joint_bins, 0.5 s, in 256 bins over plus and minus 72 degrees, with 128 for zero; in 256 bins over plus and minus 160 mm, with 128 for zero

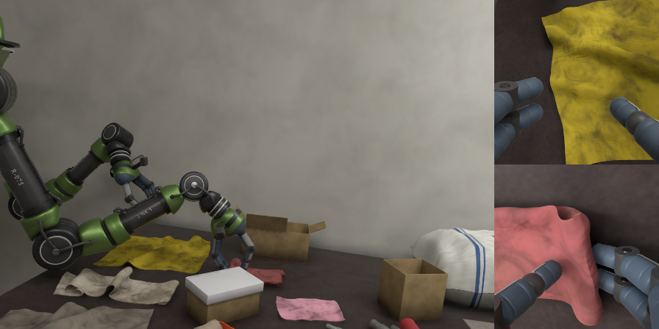R joints 13 19 102 -22 -70 -157, 637 -407 26, 20 -15 -97, -76 60 -25, 23, tips 0 -21 146, 12 20 147, -12 19 147. L joints -28 17 121 44 -111 80, 504 -93 120, 51 -35 -79, -72 -67 -17, 54, tips 0 36 146, 12 -35 147, -12 -35 147. Torso joints 346. Camera 80 -1264 444, 55 83 -14, 84 -54 8

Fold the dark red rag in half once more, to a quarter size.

127 130 133 131 115 125 85 128 119 128 128 136 128 128 136 128 128 128 128 128 128 128 111 128 128 128 128 128 128 128 128 128 128
